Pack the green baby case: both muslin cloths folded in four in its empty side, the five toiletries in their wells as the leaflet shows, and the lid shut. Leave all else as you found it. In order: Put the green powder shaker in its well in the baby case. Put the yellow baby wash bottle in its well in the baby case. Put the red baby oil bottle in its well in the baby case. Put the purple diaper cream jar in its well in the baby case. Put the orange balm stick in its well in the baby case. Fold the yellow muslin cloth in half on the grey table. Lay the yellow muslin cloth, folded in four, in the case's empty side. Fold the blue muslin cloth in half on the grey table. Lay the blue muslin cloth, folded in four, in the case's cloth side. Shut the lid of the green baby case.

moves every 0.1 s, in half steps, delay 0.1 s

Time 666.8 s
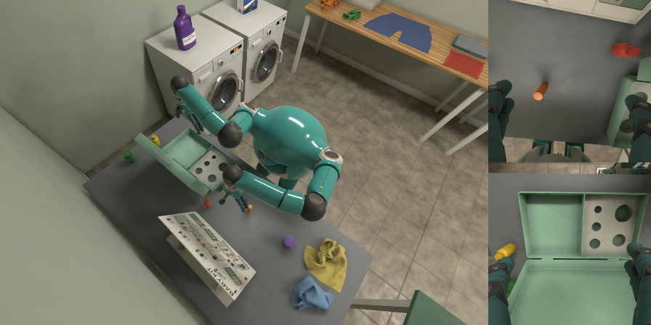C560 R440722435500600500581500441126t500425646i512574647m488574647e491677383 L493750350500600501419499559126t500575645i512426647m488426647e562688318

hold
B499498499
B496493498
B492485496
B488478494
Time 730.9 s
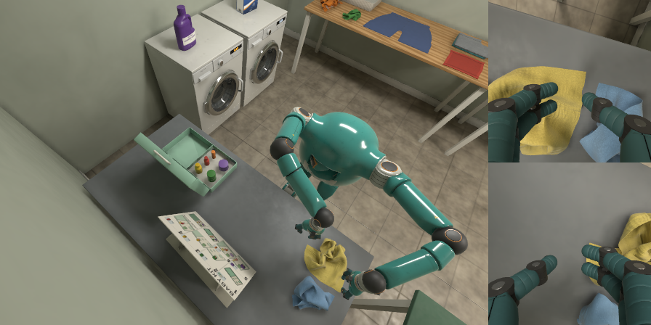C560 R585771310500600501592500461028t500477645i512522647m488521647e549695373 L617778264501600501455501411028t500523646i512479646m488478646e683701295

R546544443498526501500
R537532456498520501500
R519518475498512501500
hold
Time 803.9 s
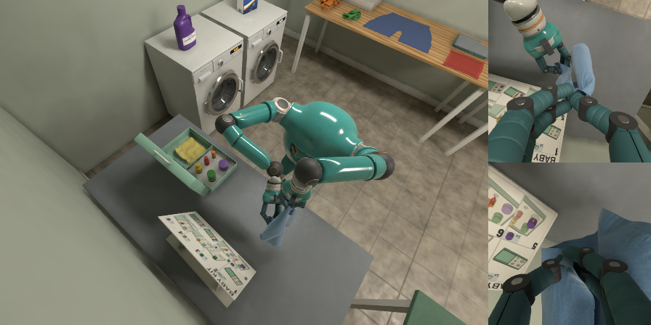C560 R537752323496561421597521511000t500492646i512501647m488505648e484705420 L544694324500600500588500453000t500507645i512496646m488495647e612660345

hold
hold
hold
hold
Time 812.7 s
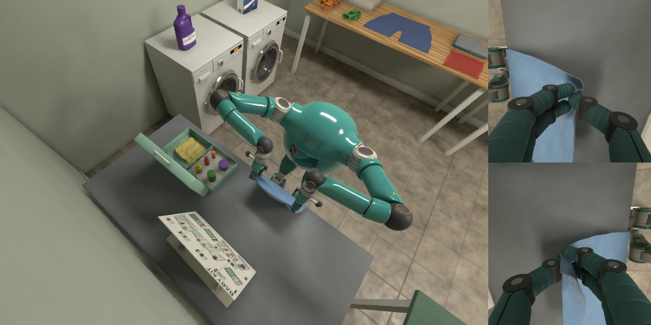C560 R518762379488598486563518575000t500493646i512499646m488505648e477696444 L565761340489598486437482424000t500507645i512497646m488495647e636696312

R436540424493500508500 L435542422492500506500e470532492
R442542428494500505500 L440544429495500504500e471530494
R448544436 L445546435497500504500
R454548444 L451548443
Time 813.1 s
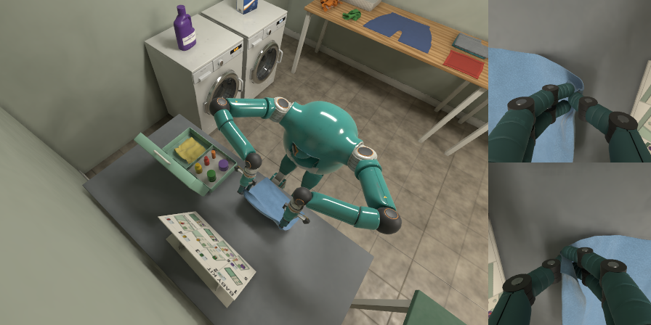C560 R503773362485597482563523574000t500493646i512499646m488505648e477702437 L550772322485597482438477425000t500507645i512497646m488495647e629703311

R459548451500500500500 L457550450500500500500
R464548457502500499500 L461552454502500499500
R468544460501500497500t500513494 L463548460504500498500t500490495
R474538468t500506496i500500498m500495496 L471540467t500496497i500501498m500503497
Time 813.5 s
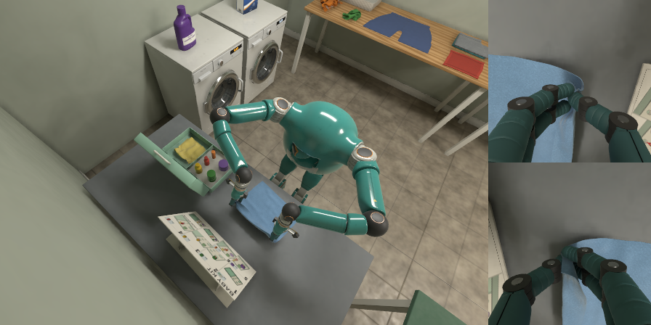C560 R495783352486598484563521575000t500493646i512499646m488505648e478709430 L541783312486598483438478425000t500507645i512497646m488495647e622711311

R480528476500500500500t500494498i500513500m500508498 L480530476502500499500t500507499i500490500m500492499
R490514487500500500500t500485499i500521500m500516498 L490514487t500515500i500482501m500484500
R496504495t500483500i500522501m500518500 Lt500517501i500481501m500483501
Rm500513501 Lt500512501i500487501m500488501
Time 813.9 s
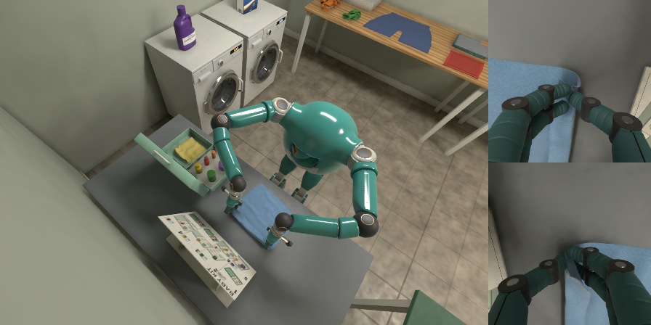C560 R492787349487598484563521575010t500485645i512512646m488513646e479712428 L538787308487598484437480425012t500515645i512487646m488486646e619714311

Rt500495501i500507501 L500500500t500505500i500494500m500495500
Rt500499500i500502500 Lt500501500
R501496502 L500498500
R503480505504500498500 L504480503503500496500
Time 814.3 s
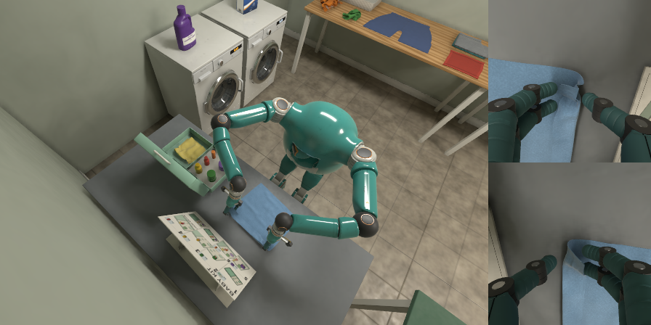C560 R492787349487598484563521575029t500476646i512522647m488522647e479712428 L538787308487598484438479425028t500523645i512478647m488478647e619714311

R504462509506500495500 L510462507506500495500
R509448515507500492500 L517448512508500494500
R516442525509500491500 L524442522509500491500
R529446539511500490500e500466518 L535446537511500490500e514464502
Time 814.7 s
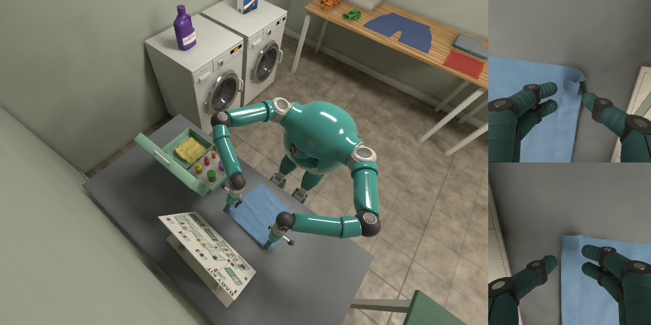C560 R495777352491599489564514576028t500477645i512522646m488522647e479708430 L542777311491599490437487424028t500523645i512478647m488478647e621709312

R540456552511500490500e497468521 L546456551511500490500
R553470566512500492500e496476529 L558470568509500491500e515480499
R563482572510500493500e493482532 L563482577507500492500e536484496
R566500579510500493500e491490533 L569500580508500494500e536492496
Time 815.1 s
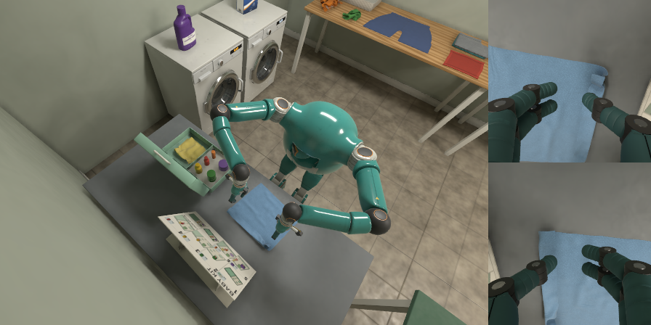C560 R504770364497600496564505576028t500477645i512522646m488522647e477702436 L552770323497600496436495423028t500523645i512478647m488478647e628703311

R567504577506500495500e493490532 L566504579507500497500e536488496
R564520576505500496500e491500528 L567522577
R558524572e493504523 L562524570
R548524559e496500515 L551524556501500497500
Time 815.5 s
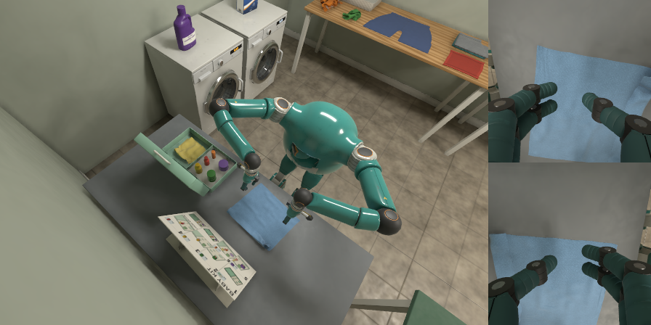C560 R519773382500600500564501577028t500477645i512522646m488522647e476701442 L568773342499600499436499423028t500523645i512478647m488478647e635702311

R536518545 L537520542
R520512524 L520512524
L506504508
R500500500
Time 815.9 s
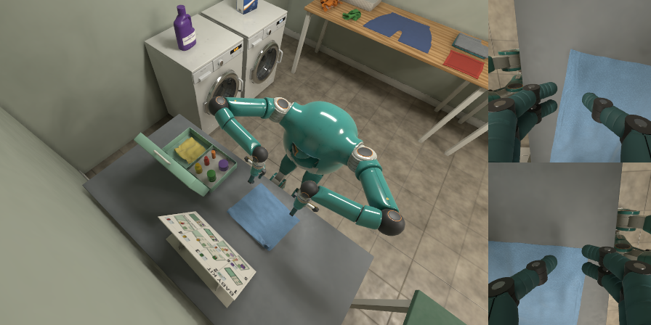C560 R524776388500600500564501577028t500477645i512522646m488522647e475701443 L573776348500600499436500423028t500523645i512478647m488478647e636702310

hold
R500502500 L499502498
R506512495502502499500 L500512491500504500500
R514524491502506499500 L503522483502506499500
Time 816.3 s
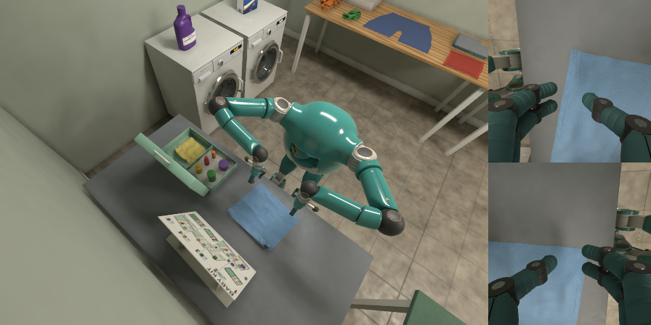C560 R524776389500600500564500577028t500477645i512522646m488522647e476702442 L573776348500600500436500423028t500523645i512478647m488478647e636703310

R521536488502510499500 L506534475502510499500
R525542488502512499500 L506542471502512499500
R524544489502512499500 L506546471502512499500
R520542491501510497500 L503544474500510500500
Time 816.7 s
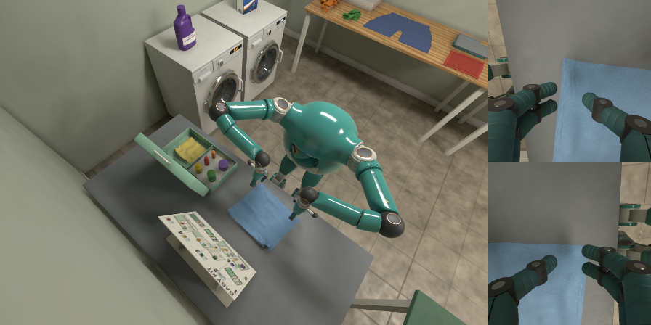C560 R529784386501600501570498572028t500477645i512522646m488522647e477707435 L574784342501600501430501429028t500523645i512478647m488478647e639708309

R513538494 L501540484
R507532497500504500500 L501534493500502500500
R504524498 L501526497500502500500
R502518499 L501518497
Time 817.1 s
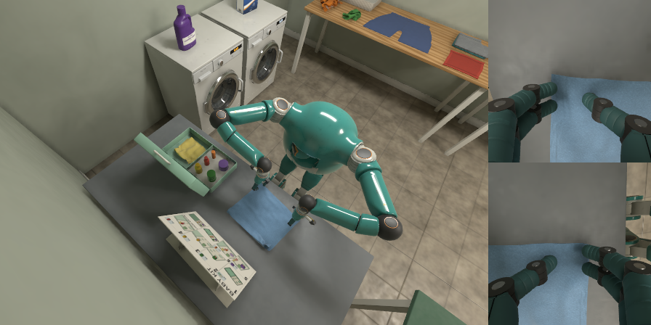C560 R532792385502600502573498568028t500477645i512522646m488522647e477711431 L574793339501600501427502432028t500523645i512478647m488478647e639713308

L500510500
Rt500499501
hold
hold
Rt500503501i500496500m500495500 Lt500496500i500505500m500504500
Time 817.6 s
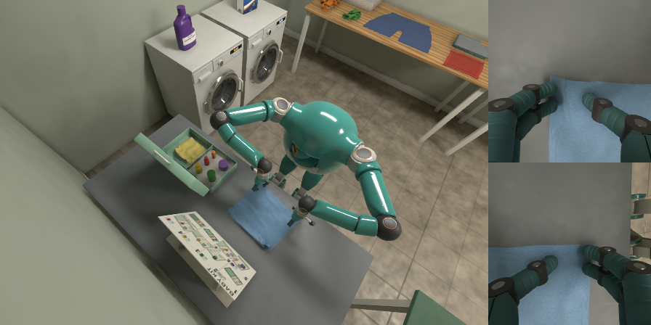C560 R532793385501600501573499568027t500478645i512522646m488522647e477712431 L574793339501600501427501432028t500523645i512478646m488478646e639713308

R501506502500500500500 L500504500
Rt500504501i500496500m500495500
Rt500504500i500496500m500495500 Lt500496500i500504500m500504500
Rt500504500i500496500m500495500 Lt500496500i500504500m500504500
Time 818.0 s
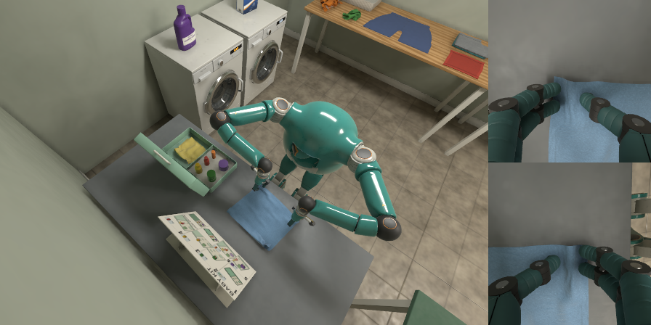C560 R532793384501600500573499568019t500481645i512518646m488517647e477711431 L574793339501600501427501432020t500520645i512483646m488482646e639713308

Rt500505500i500496500m500495500 L503504501t500496500i500504500
Ri500496500m500495500 Lt500496500i500504500m500504500
Rt500504500i500496500m500495500 Lt500496500i500504500m500504500
Rt500505500i500496500m500495500 Lt500496500i500504500
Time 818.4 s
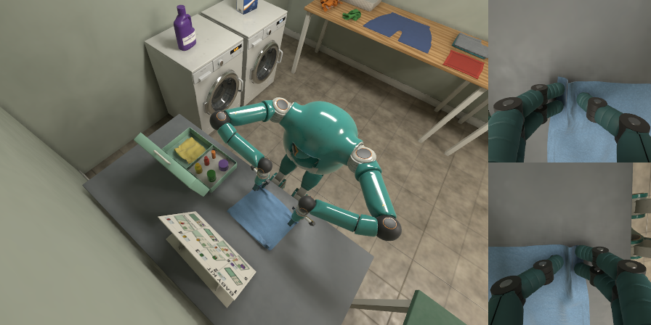C560 R532793384501600500573499568009t500485645i512513646m488510646e477711431 L574793339501600501427501432011t500515645i512488646m488487646e639713308

Ri500496500m500495500 Lt500496500i500504500m500504500
Rt500504500i500496500m500495500 Lt500496500i500504500
Rt500504500i500496500m500495500 Lt500496500i500504500m500504500
Rt500504500i500496500m500495500 Lt500496500i500504500
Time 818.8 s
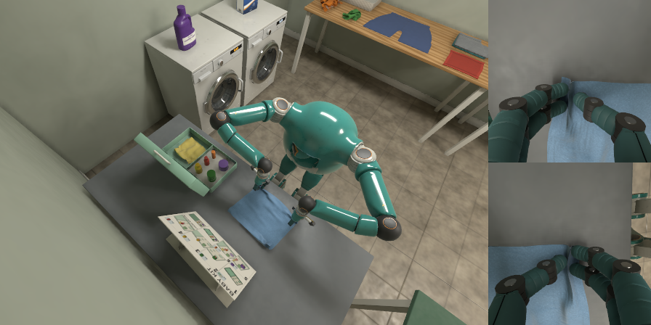C560 R532793384501600500573499568000t500489645i512508646m488505646e477711431 L574793339501600501427501432003t500512645i512492646m488491646e639713308

Rt500504500i500496500m500496500 Lt500496500i500504500m500504500
Rt500505500i500496500m500496500 Lt500496500i500504500
R499506503i500495500m500496500 Lt500495500i500504500m500504500
Rt500502500i500495500m500498500 Lt500495500i500504500m500504500
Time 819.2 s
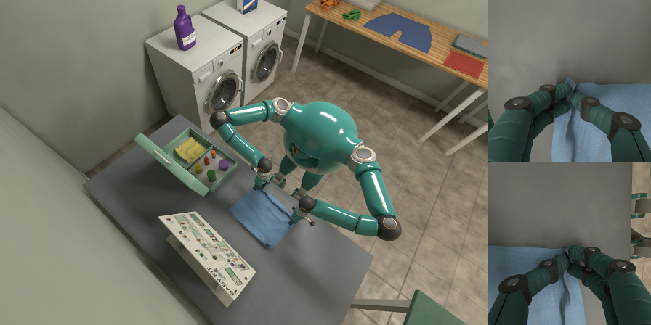C560 R532792384501600500573499568000t500490646i512505647m488504648e477711431 L574793339500600501427501432000t500509646i512495647m488494646e639713308

R500504504t500501499i500494500m500499499 L503502501t500494500i500505500m500504500
R502488508t500505498i500498499m500495498 L505486506t500494499m500505500
R505466511501498502500t500510496i500496497m500492497e502470508 L509464514500498500500t500497499i500503499m500503500e508472503
R507438514499496503500t500514494i500493495m500489495 L508438518t500492496i500507497m500505498
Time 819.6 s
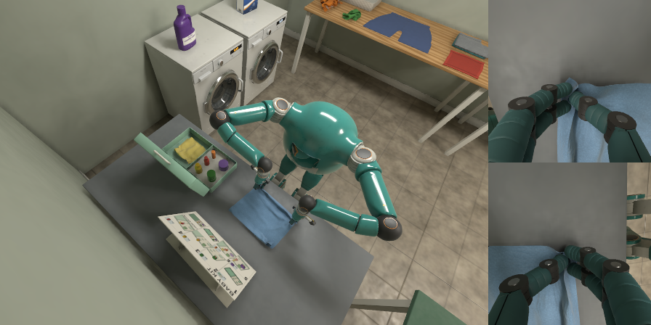C560 R532788386500600500573500569000t500491646i512503646m488503647e477709432 L575788340500600500427501431000t500509647i512495648m488496647e640710309

R508422518 L511422524498498501500t500488494i500510495m500508496
R509414520498498501500 L513414527496496502500t500485493i500512495m500510495
R511412519497496504500 L513410527497496504500
R512410521497496504500 L514410529497498504500
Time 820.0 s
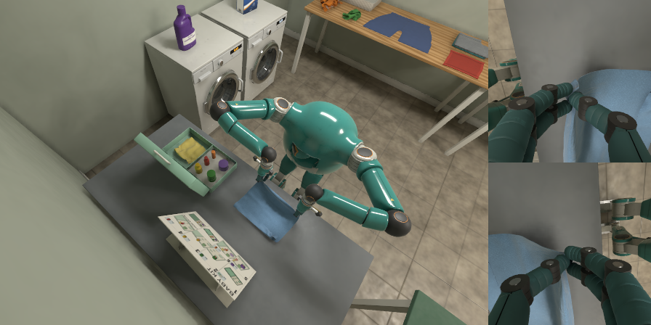C560 R534769390498600498571502570000t500492646i512502646m488503647e478698437 L578769346498600498429497429000t500508647i512496648m488496647e643701311

R511410524497498504500e512446530 L516410530496498502500e513448518
R512412525497496504500e513446532 L515412533498496501500
R515412526e514450531 L517410536499496503500
R515414526497496504500 L517412536497496504500
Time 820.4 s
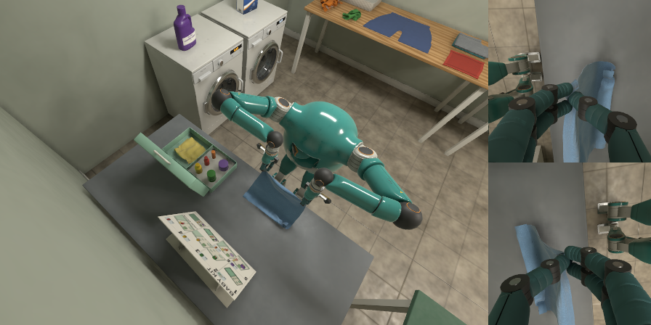C560 R537749396496600496569506572000t500492646i512502646m488503647e481687444 L581749354496600496431494428000t500508647i512496648m488496647e646690315

R515416528497496504500 L518416538496496502500
R516416530497496504500 L520416542495496503500
R518420534497496504500 L519420546495494504500
R519428535495494504500 L522426547495494504500
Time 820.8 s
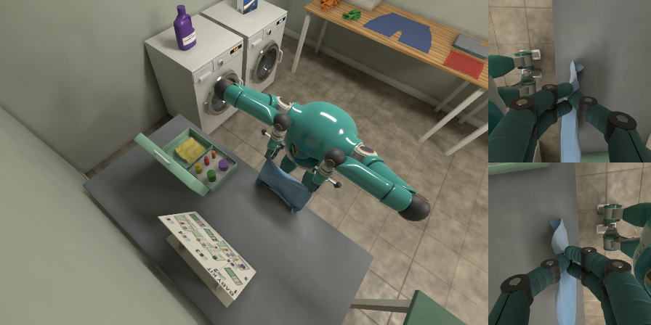C560 R541731403494599492566510574000t500492646i512502646m488503647e484679451 L586731363493599492434490426000t500508647i512496648m488496647e647681319

R519436535495494504500 L522434547497494504500e502456528
R517448532497496504500 L520448542497496504500e501462526
R514462524497496504500 L516464534496496502500e499470521
R507480514 L508480518
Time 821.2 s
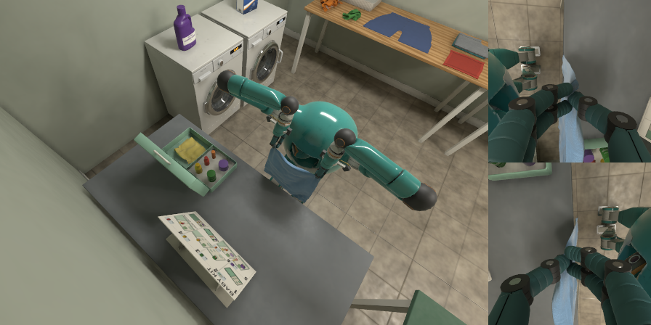C560 R544722409491599489564514576000t500492646i512502646m488503647e487673455 L589721371491599489437486424000t500508647i512496648m488496647e648672325

L501494506
hold
hold
hold
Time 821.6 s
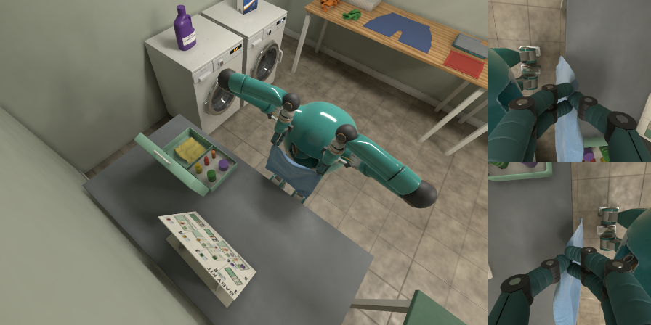C560 R544721409491599489563514576000t500492646i512502646m488503647e487673456 L589721371492599489437486424000t500508647i512496648m488496647e647672325

hold
hold
hold
hold
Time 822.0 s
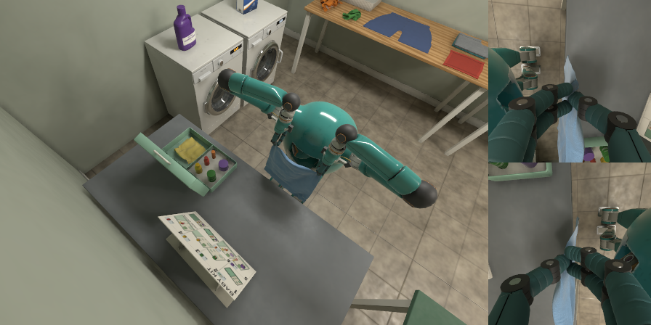C560 R544721409491599489563514576000t500492646i512502646m488503647e487673456 L589721371492599489437486424000t500508647i512496648m488496647e647672325

hold
hold
hold
hold
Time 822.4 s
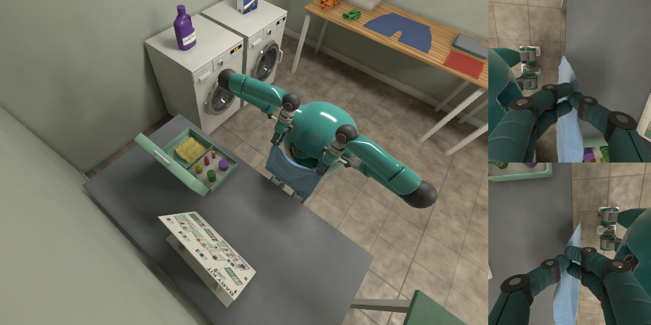C560 R544721409491599489563514576000t500492646i512502646m488503647e487673456 L589721371492599489437486424000t500508647i512496648m488496647e647672325

hold
hold
hold
hold
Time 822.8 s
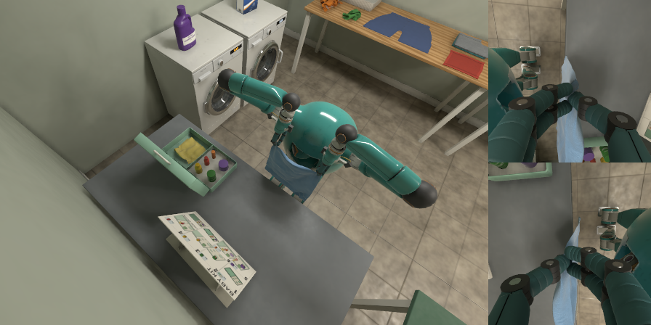C560 R544721409491599489563514576000t500492646i512502646m488503647e487673456 L589721371492599489437486424000t500508647i512496648m488496647e647672325

hold
hold
hold
hold
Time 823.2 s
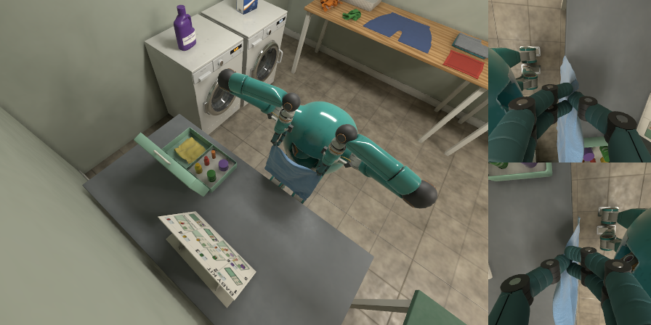C560 R544721409491599489563514576000t500492646i512502646m488503647e487673456 L589721371492599489437486424000t500508647i512496648m488496647e647672325

hold
R500520500502500499500 L502518499502500499500
R501540502505500496500 L503540501505500497500
R501560502508500494500e488518493 L502560499506500495500
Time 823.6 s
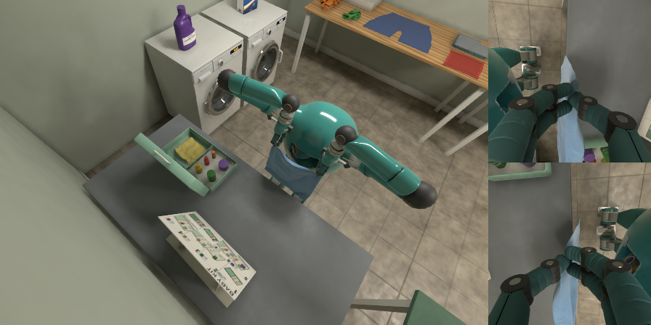C560 R544727410493599492564511576000t500492646i512502646m488503647e486675455 L590726372493599492437489423000t500508647i512496648m488496647e647673324

R498570501508500494500e487522491 L499570498508500494500
R489570492506500495500e483528488 L491570491506500495500
R481564478503500496500 L484564479505500496500
R469552462 L469552462
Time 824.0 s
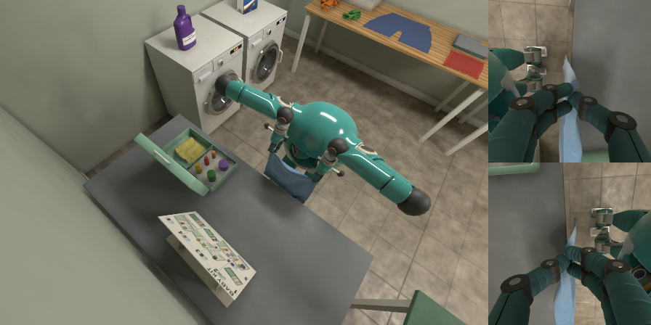C560 R542741406496600496564506577000t500492646i512502646m488503647e483680452 L587741368497600496436495423000t500508647i512496648m488496647e644680320

R456540448498500501500 L455538446498500501500
R446530437496500502500 L446530437495500504500e490524487
R441524431495500503500 L442526432495500504500e490520489
R440526429495500504500 L440526429495500504500
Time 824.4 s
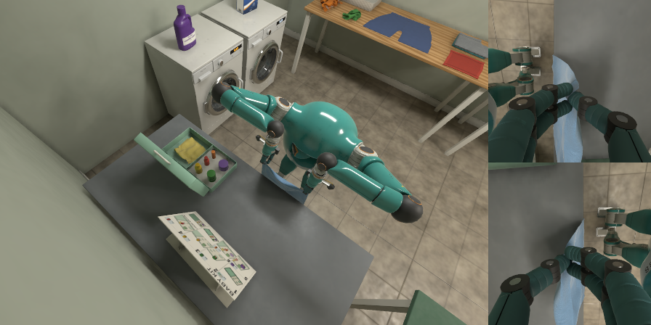C560 R530748392495600494564508576000t500492646i512502646m488503647e479688449 L576748354495600494437492423000t500508647i512496648m488496647e641686316

R440530429495500504500 L440530429
R443536430e494524478 L443534430
R444538431e496520478 L444538431
R444540431 L443540434
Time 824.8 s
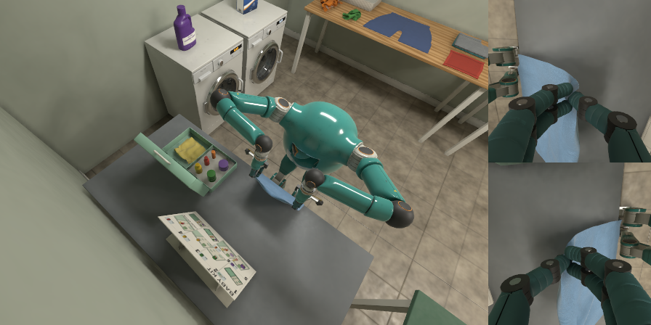C560 R517756377494600493564510576000t500492646i512502646m488503647e478693444 L563755339494600493437491423000t500508647i512496648m488496647e636692314

R444540431 L443540434
R444542433 L444542433
R446542437500500500500 L446542437
R454544444501500497500 L452544445502502499500
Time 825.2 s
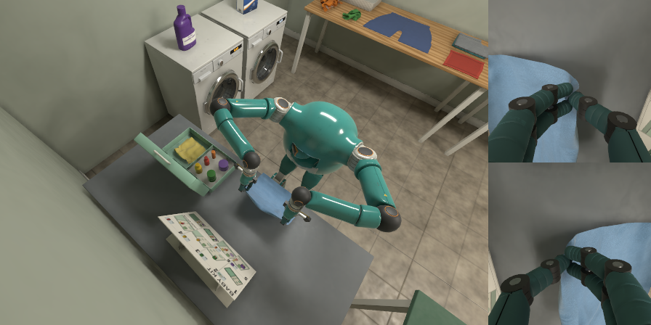C560 R505765363494600494564509576000t500492646i512502646m488503647e478700436 L551765325495600493436491423000t500508647i512496648m488496647e628700312

R464544455505500496500 L462544456506500495500e467524500
R479540474507500492500 L480540476510500493500
R496534495513500490500 L496532497513500490500
R515524517515500489500 L514526516514500487500
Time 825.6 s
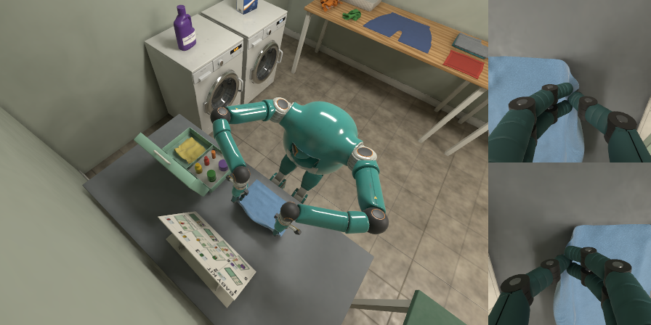C560 R502773359500600500564500577000t500492646i512502646m488503647e479706430 L548772321500600500436500423000t500508647i512496648m488496647e622705312

R525516530514500487500 L524516528514500487500
R526510532512500488500 L527510534513500490500
R522506527511500490500 L524506528512500492500
R514502516 L514504516506500495500
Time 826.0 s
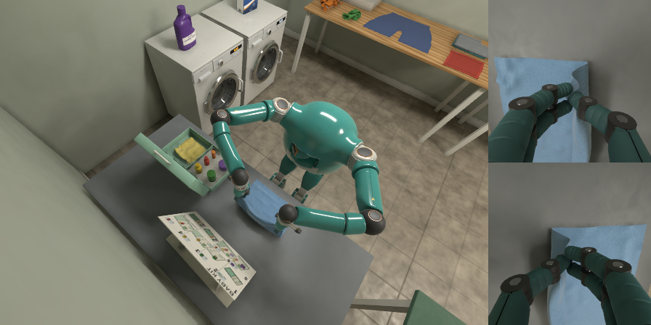C560 R508775366509599510564487576000t500492646i512502646m488503647e478708430 L554775328509599510436513424000t500508647i512496648m488496647e622707312

hold
R500500500502500499500
R500500500
hold
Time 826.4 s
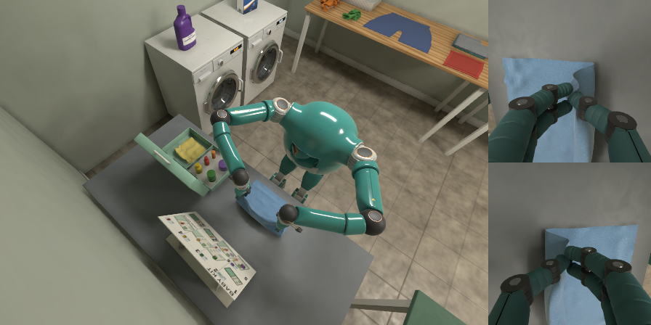C560 R508775366509599511563486576000t500492646i512502646m488503647e478708430 L554775328509599510437514424000t500508647i512496648m488496647e622707312

hold
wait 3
R511502510 L511502510
R522506523 L523506520
R533508533e494494516 L532510531
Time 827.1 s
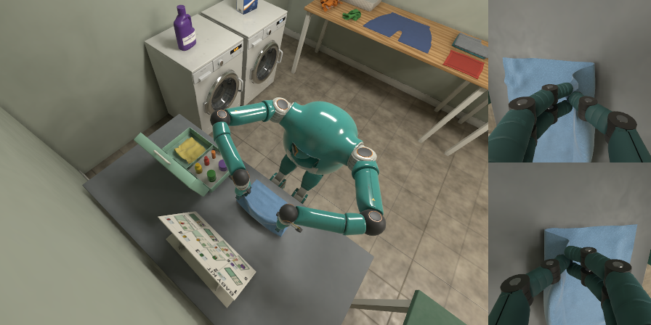C560 R510776368509599511563486576000t500492646i512502646m488503647e478708431 L556776330509599510436514424000t500508647i512496648m488496647e624707311

R538512539e495490518 L538514539
R540516543 L542518542
R540520543 L540522543
R537530540 L537532540
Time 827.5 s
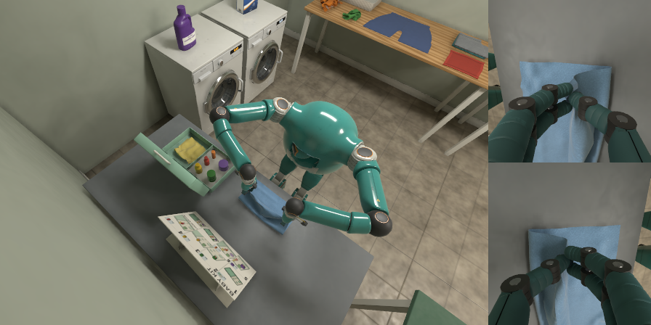C560 R518779376509599511563486576000t500492646i512502646m488503647e477708435 L563779338509599510436513424000t500508647i512496648m488496647e629707310

R529530533498500501500 L528532531500500500500
R520534524495500503500 L519534522497500504500
R511536515494500505500 L512534512494500505500
R503534505493500508500 L504532505491500509500
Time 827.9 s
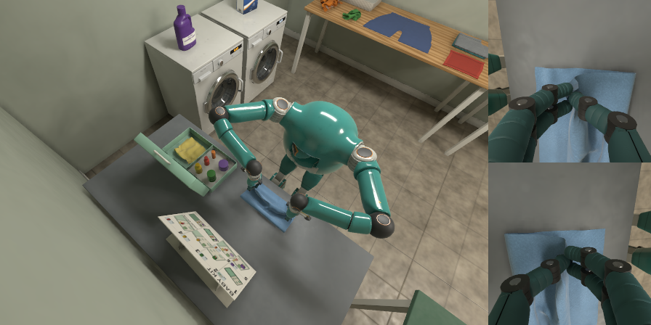C560 R523787383506600508564490576000t500492646i512502646m488503647e476710436 L569787344507599508436510424000t500508647i512496648m488496647e631710309

R499530498489500510500i500494497 L499530498489500510500i500511495m500509496
R497524495489500510500t500504497i500502499m500498498 L496524495489500510500t500494496i500503497m500501498
R498518496492500506500t500490499i500516501m500514499 L496518497491500509500t500510499i500487499m500486500e498498501
R497510499t500479500i500525501m500518499 Lt500521499i500482499m500477500e498496501
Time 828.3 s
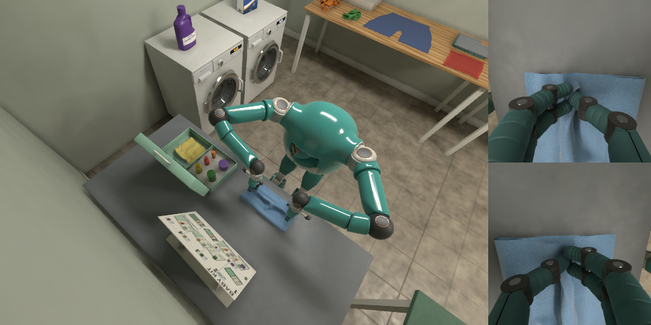C560 R523792382501600501564499577000t500492645i512503645m488504647e475712436 L568792344501600501436501423000t500508646i512495647m488496646e631711309

R498504501498500501500t500478500i500523501m500522500e499494503 L502504499t500524500i500478500m500475501
R500500504i500516500m500518500e501492502 L503502501t500516500i500482500m500483500
R500500504t500489500i500511500e498496505 L504500500
R500502504t500497500i500504500m500506500 L505502502t500501500i500495500
